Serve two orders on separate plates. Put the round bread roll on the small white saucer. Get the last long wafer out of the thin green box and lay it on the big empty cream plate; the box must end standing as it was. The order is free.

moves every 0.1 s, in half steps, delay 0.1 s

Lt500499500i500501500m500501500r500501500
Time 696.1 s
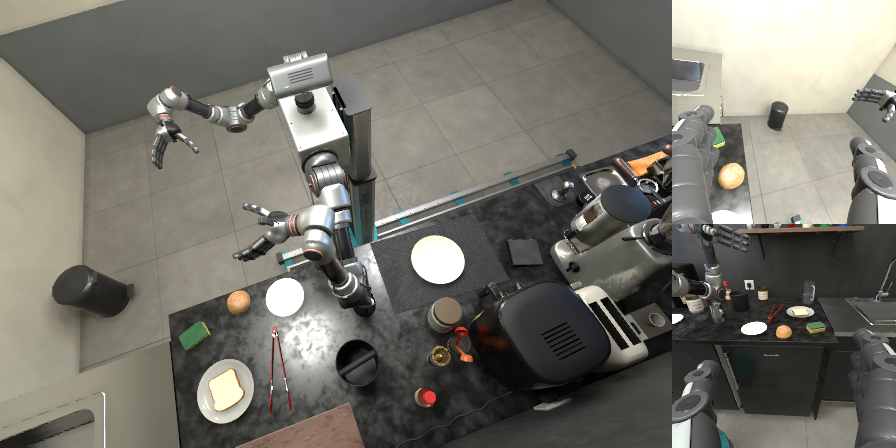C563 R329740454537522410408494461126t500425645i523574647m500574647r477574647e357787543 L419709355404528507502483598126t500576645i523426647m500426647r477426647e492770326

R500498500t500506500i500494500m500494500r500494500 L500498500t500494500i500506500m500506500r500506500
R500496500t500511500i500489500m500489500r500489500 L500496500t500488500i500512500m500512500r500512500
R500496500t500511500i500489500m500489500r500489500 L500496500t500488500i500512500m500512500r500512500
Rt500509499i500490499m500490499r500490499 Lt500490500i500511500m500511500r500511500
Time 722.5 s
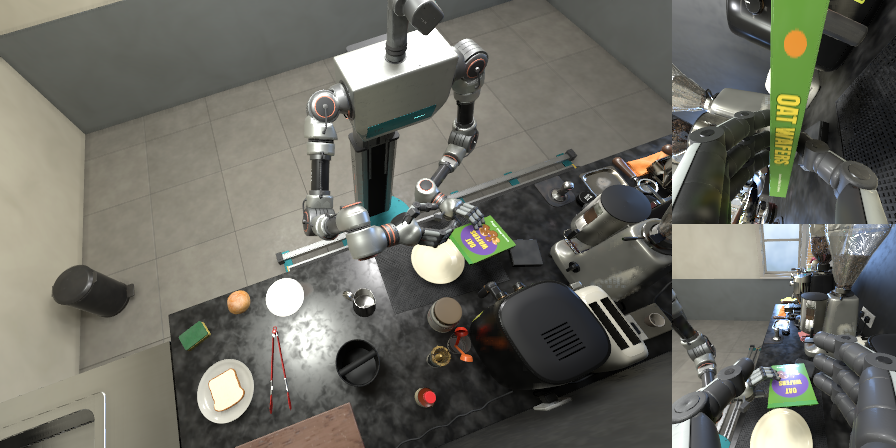C563 R555707357590522538540494408058t500461645i523537646m500537646r477537646e465754384 L605786387569499428484597483017t500517645i523483646m500483647r477482646e614792496

R510576497492502525500 L485522494515500468500
R510586497490502529500 L485520494515502468500
R507590499489502532500 L487518493515502468500
R501592502489502532500 L488516494515500468500
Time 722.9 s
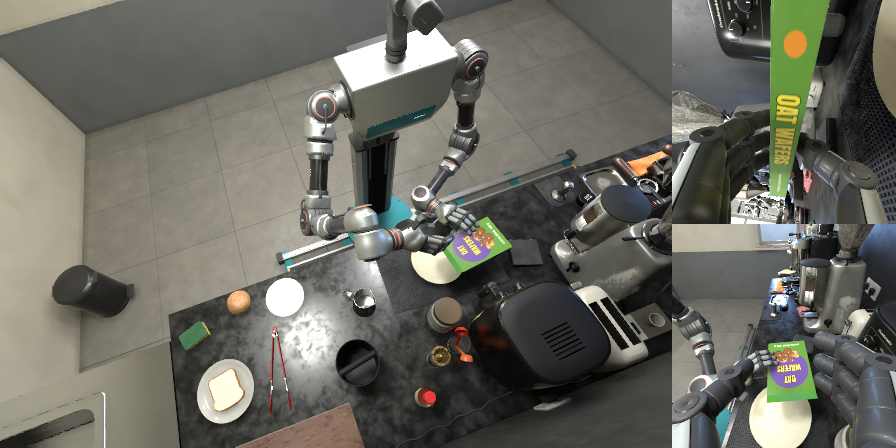C563 R557723356585540535539496408058t500461645i523537646m500537646r477537646e463755385 L601791386567490427510599495017t500517645i523483646m500483647r477482646e614791492

R496590501490502529500 L489512496516500469500
R491590502490502529500e490512510 L491506495513500472500
R487590506488500530500 L492498496510500477500
R484590505488498530500 L492492496509500483500
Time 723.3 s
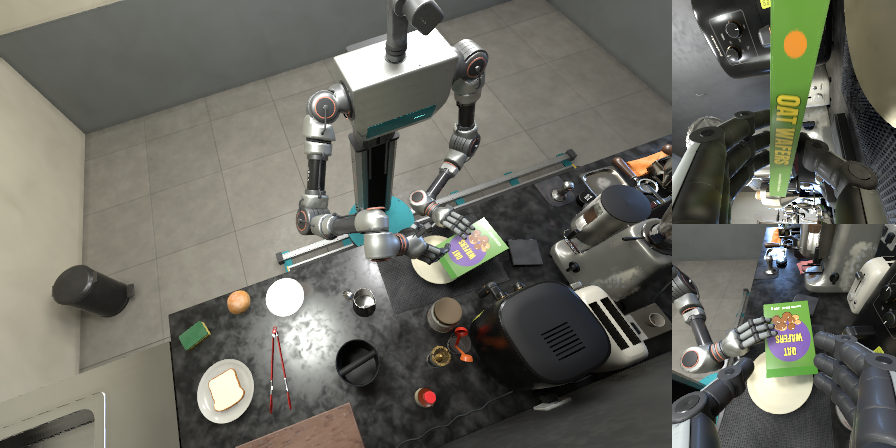C563 R556744356574560530539498408058t500461645i523537646m500537646r477537646e460757387 L598793385564482425533594506017t500517645i523483646m500483647r477482646e614791490

R479588506490498529500 L492488496509500485500
R478588507491498527500 L492486496506500485500
R478586510491498527500 L492486496506500485500
R483582511492498525500 L492486496508500484500
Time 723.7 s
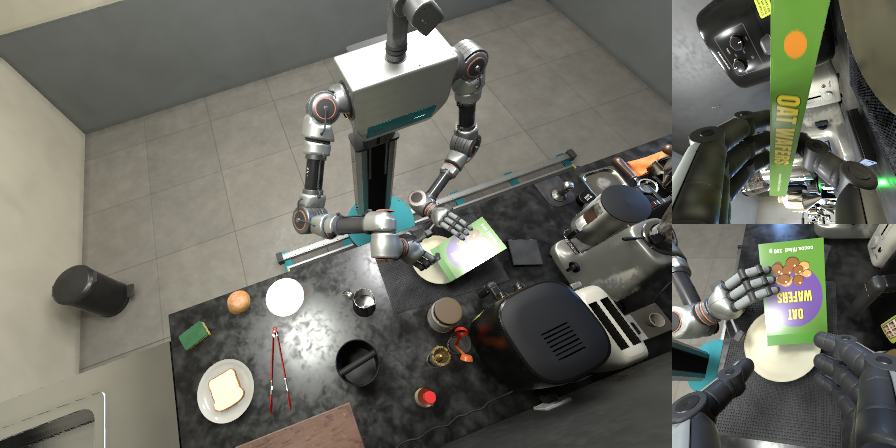C563 R552765358559577525541499409058t500461645i523537646m500537646r477537646e456759389 L596791384562479424545589512017t500517645i523483646m500483647r477482646e615791489

R500568513492498516500 L492486496508500484500
R515554516495498509500 L495486497506500485500t500497499i500503499r500503499
R528544516 L506482501504500489500
R537538517500500503500 L516480508502502493500
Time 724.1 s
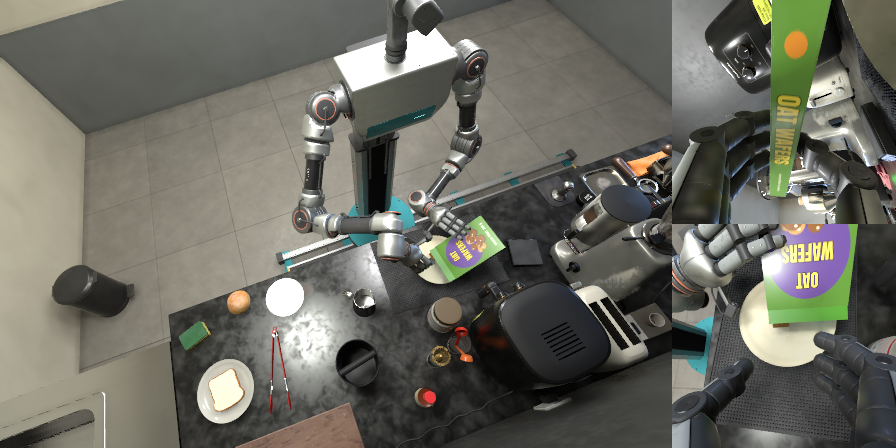C563 R551780360548585522542500409058t500461645i523537646m500537646r477537646e456762392 L595788383559476423555582517017t500517645i523483646m500483647r477482646e616790488

R538536518 L524480511e532494511
R538536518 L530480515e533494512
R534534517 L530480515e528494513
R528526513 L527482512e524494514
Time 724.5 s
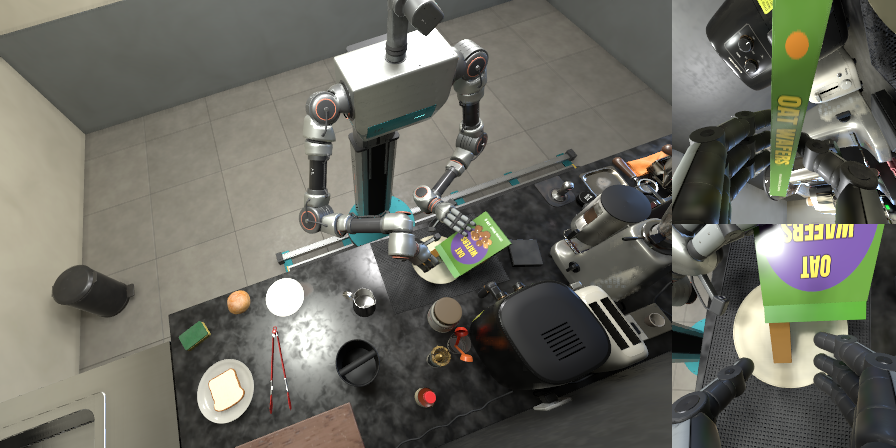C563 R559789364546586522543500409058t500461645i523537646m500537646r477537646e462766394 L599783385558475422558580518017t500517645i523483646m500483647r477483646e622789491

R517514509 L515488506e513496507
L504496502500498500500e503500500
hold
R499500498
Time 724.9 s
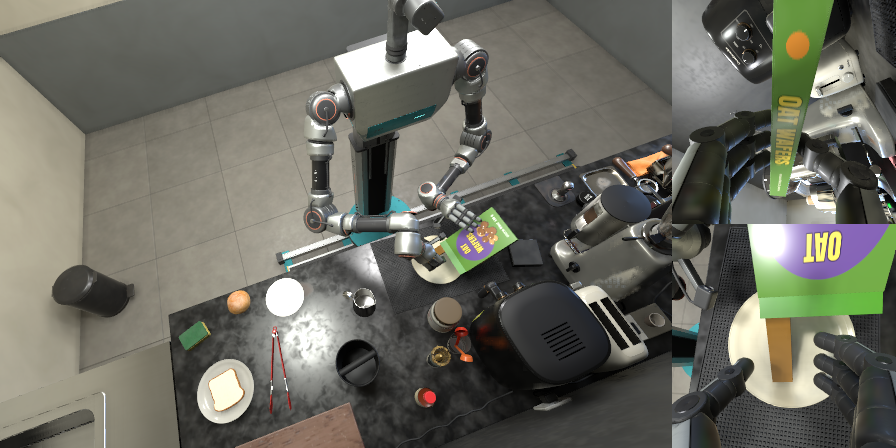C563 R563792366547586522542500409058t500461645i523537646m500537646r477537646e465767395 L603781387558475423558580518017t500517645i523483646m500483646r477483646e625789493

hold
hold
R502522506499504496500
R504544512498508494500t500503500i500497500m500497500r500497500
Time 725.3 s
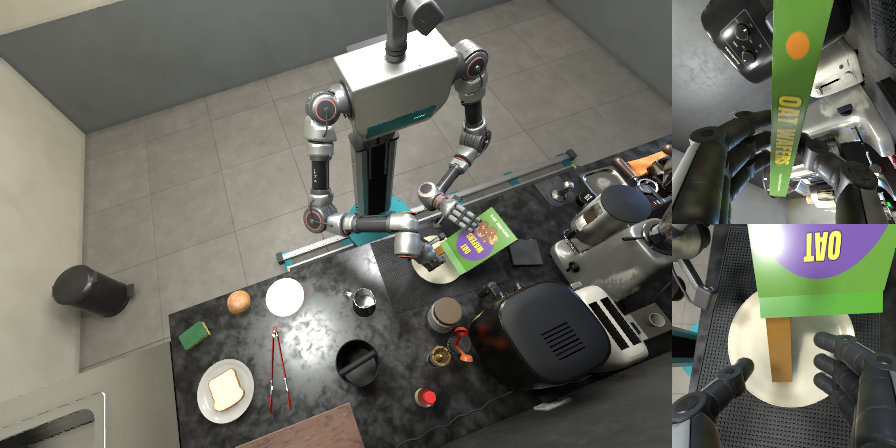C563 R563792366547586522542500409058t500461645i523537646m500537646r477537646e465767395 L603781387559475423558580518017t500517645i523483646m500483646r477483646e625789493

R508546514499506496500t500502500i500499500m500499500r500499500
R513538510t500505499i500498500m500498500r500498500
R516534508t500504500i500496500m500496500r500496500
R516528508i500498500m500498500r500498500
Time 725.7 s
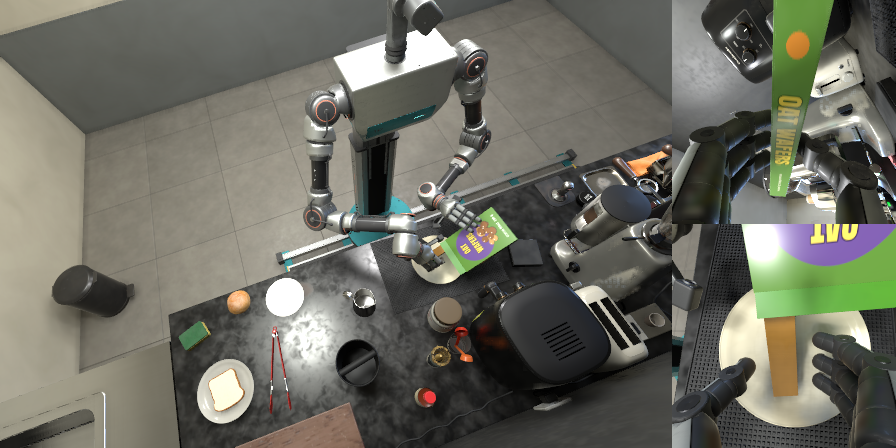C563 R565801369550584520539499408055t500463645i523536647m500536647r477536647e464772400 L603781387559475423558580518017t500517645i523483646m500483646r477483646e625789493

R509516505i500498500m500498500r500498500
Rt500502500i500499500m500499500r500499500
R500500500t500505499i500497500m500497500r500497500
Rt500503500
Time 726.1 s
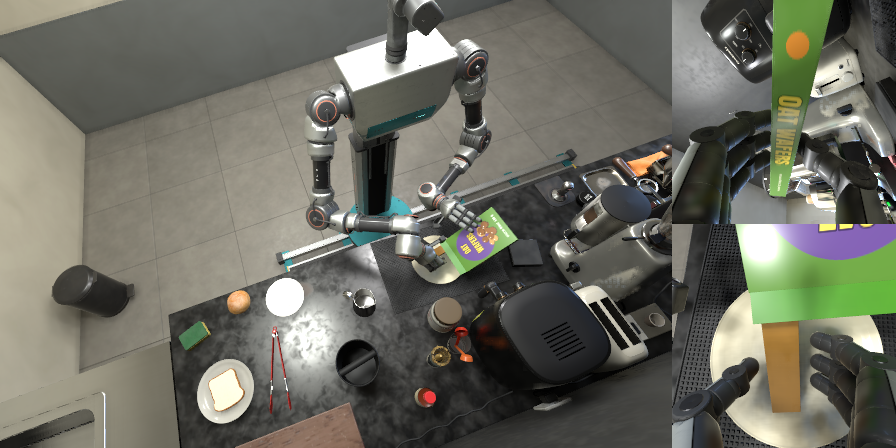C563 R567805370550584520539498408050t500466645i523533647m500533647r477533647e466773401 L603781387559475423557580518017t500517645i523483646m500483646r477483646e625789493

Rt500508500i500492500m500492500r500492500
Rt500511500i500488500m500488500r500488500
Rt500502500i500499500m500499500r500499500
Rt500504499i500498499m500498499r500498499
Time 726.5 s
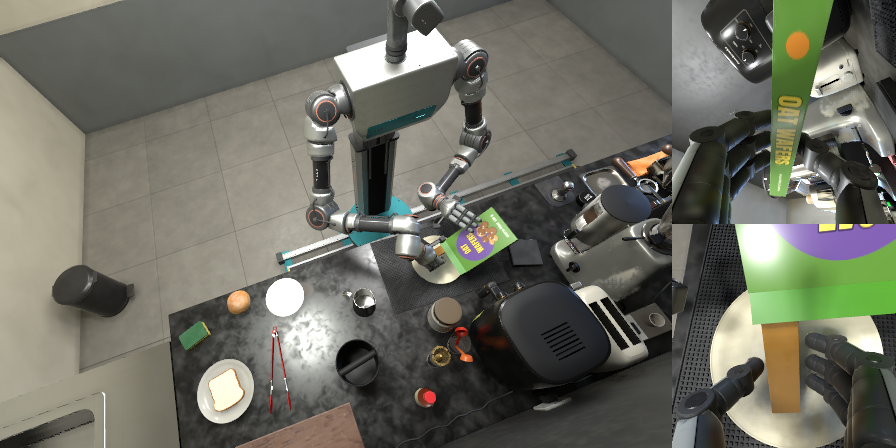C563 R567805370550584520539498408036t500473645i523526647m500526647r477526647e466773401 L603781387559475423557580518017t500517645i523483646m500483646r477483646e625789493

Rt500502500i500498500m500498500r500498500
Rt500504500i500495500m500495500r500495500
Rt500504500 Lm500504499
Rt500499500i500500501m500499500r500499500
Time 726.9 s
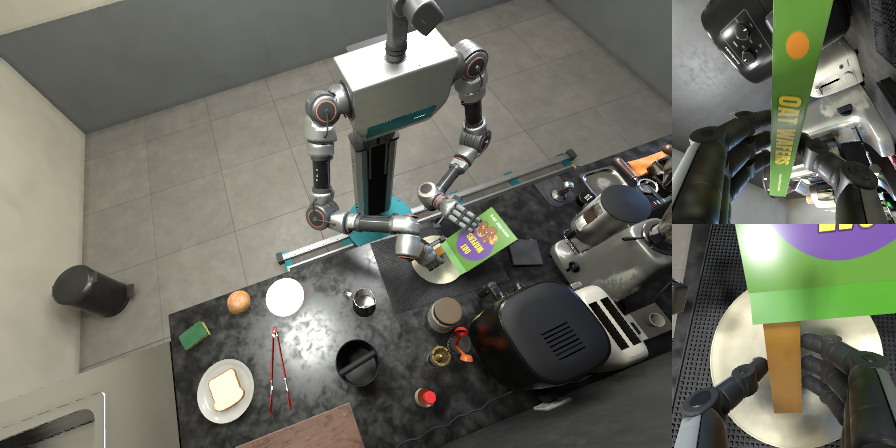C563 R567805370550584520539498408030t500476645i523524647m500523647r477523646e466773401 L603781387559475423558580518017t500517645i523483646m500483647r477483646e625789493

Rt500503499i500499499
Rt500504499i500498499m500499499r500499499
Rt500505499m500498499r500498499
hold
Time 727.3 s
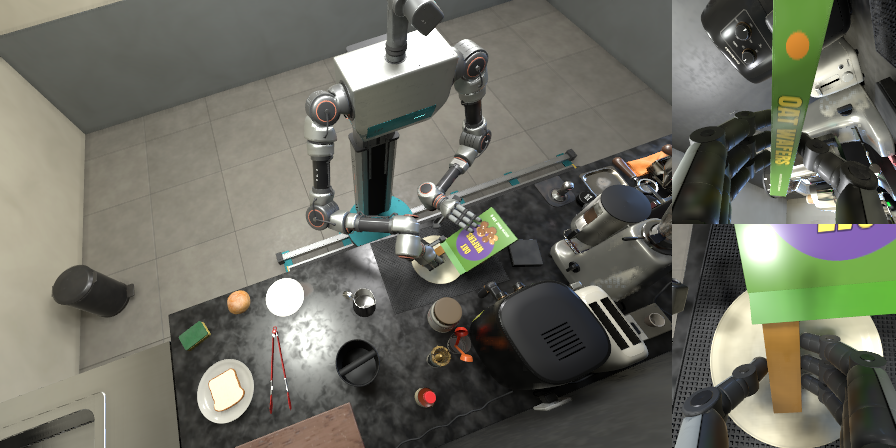C563 R567805370550584520539498408029t500477645i523523646m500523646r477523646e466773401 L603781387559475423558580518017t500518645i523483646m500483646r477483646e625789493

hold
L522484511
L545468521
L557462526
L561460528
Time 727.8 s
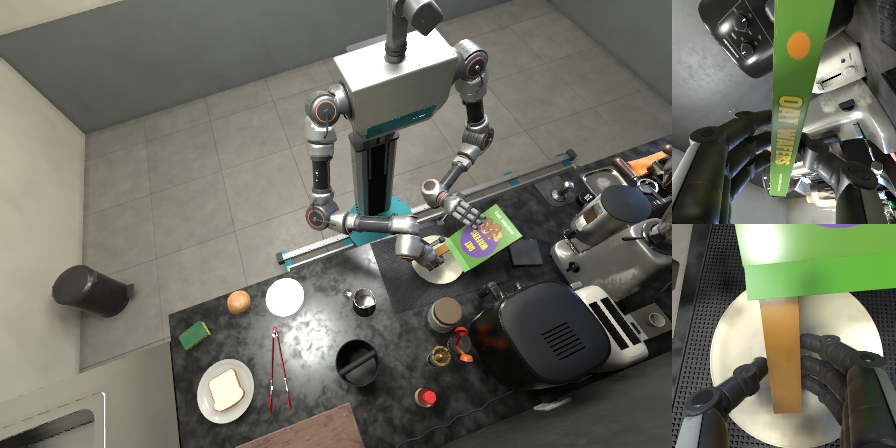C563 R567805369550584520539498408028t500477645i523523646m500523646r477523646e466773401 L608777389559476423557580518017t500518645i523483646m500483646r477483646e630787495

L561462528497500505500
R500498500 L556470525493500513500
R503484500498500504500 L543488519487500523500
R507472499496500508500 L530504515485500530500e508494514
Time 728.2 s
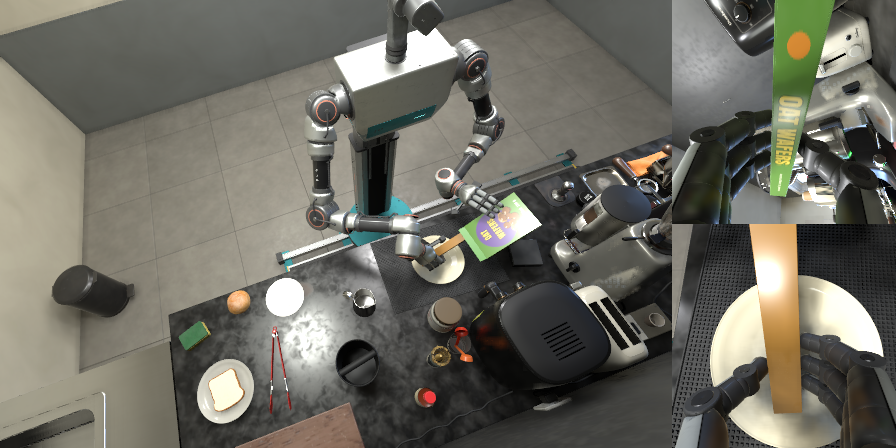C563 R567805370550584520539498408028t500477645i523523646m500523646r477523646e466773401 L621769395559477423553583516017t500518645i523483646m500483646r477483646e640783503

R505480496492500516500 L524512511485498532500e502498509
R499494493492500525500 L522512511485498532500
R495502491490500529500 L522512511485500532500
R494502489488500530500 L523510510485500532500
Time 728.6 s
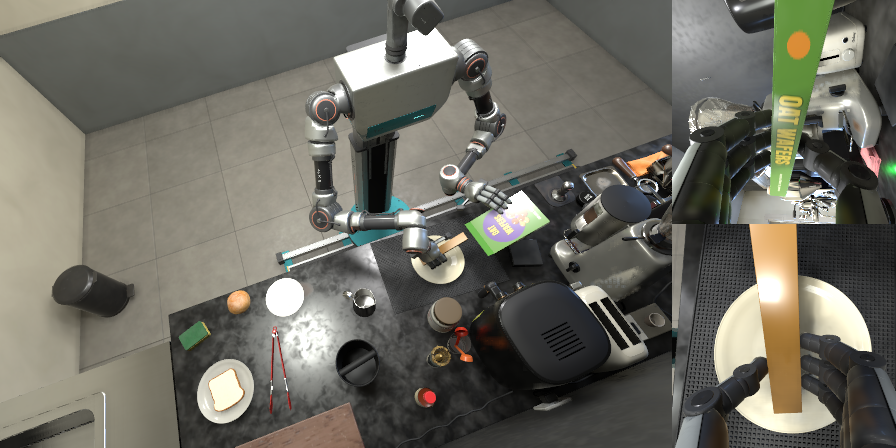C563 R568802369540590515539499408028t500477645i523523646m500523646r477523646e470770397 L627771398564483425532595506017t500518645i523483646m500483646r477483646e641782506

R494502489488500530500 L523512510485498532500
R496502488489500532500 L522512511485498532500
R494502489488500530500 L516508508488500527500
R495502491488498527500 L512506506492500519500
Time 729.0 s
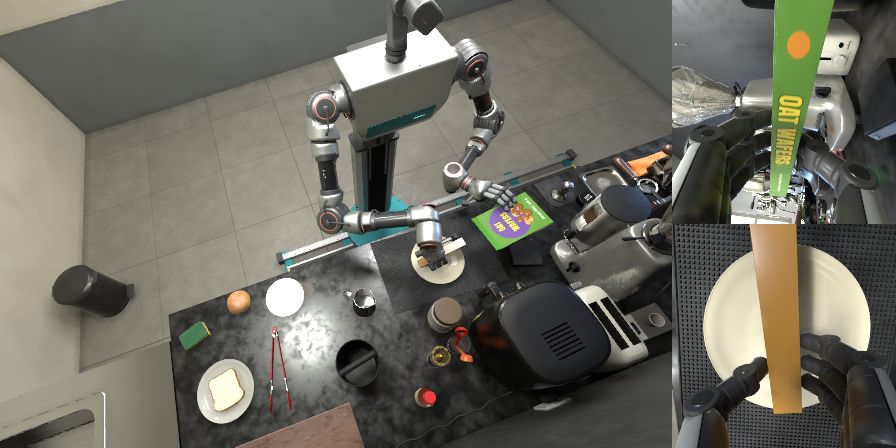C563 R566802366518598507539500408028t500477645i523523646m500523646r477523646e478765393 L632774400568491427507600495017t500518645i523483646m500483646r477483646e641782510

R495502491492500522500
R498500494495500517500e519482485 L501500502498500501500
hold
hold
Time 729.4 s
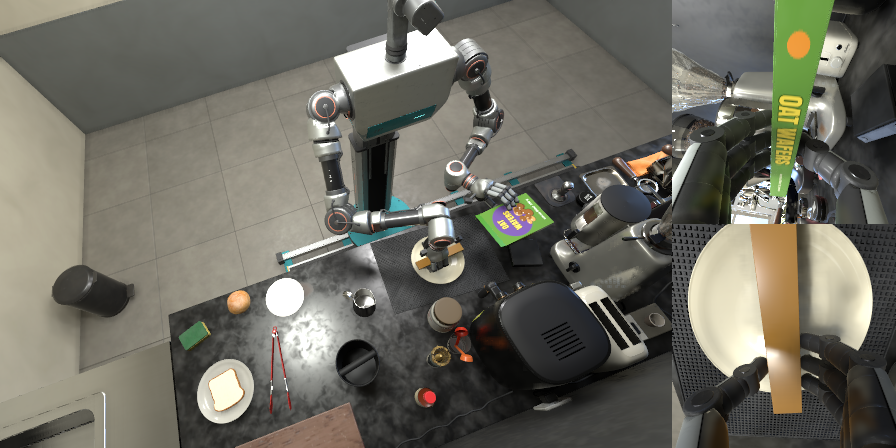C563 R565803364501600501539500408028t500477645i523523646m500523646r477523646e484761390 L634775401569494427499600491017t500518645i523483646m500483646r477483646e641782512

R500500500500500500500
hold
R500504500 L500500500500500503500
R500518503 L500500500496500511500
R500532503 L500502500492500519500e500500500
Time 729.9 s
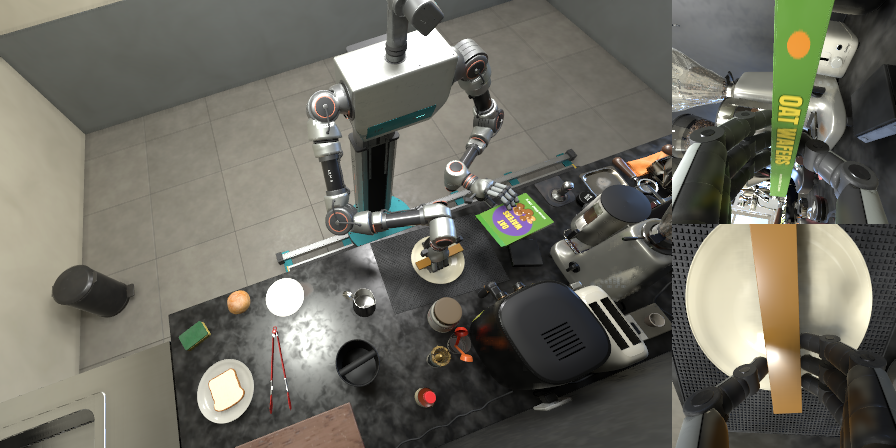C563 R565803364500600500540500408028t500477645i523523646m500523646r477523646e484761389 L634775401569494427498600491017t500518645i523483646m500483646r477483646e641782512

R500530500 L501502502487500526500
R500520500t500503499i500499500 L503500500485500530500
R501512502t500501500m500499500r500499500 L503500500485500532500
Rt500499500i500501500m500501500r500501500 L501502502485500532500
